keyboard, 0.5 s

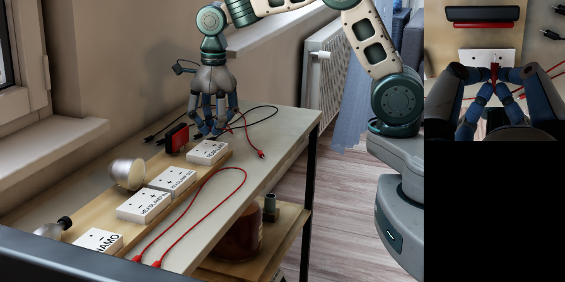R 5 485 1301, 0 100 0, 94 0 34, 14, tips 0 -19 157, 19 0 157, 0 14 156, -13 0 155. Base. Camera 576, 0 37 93, 100 0 0

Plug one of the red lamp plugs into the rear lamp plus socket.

> d19 f9 s5 i3 j7 x14
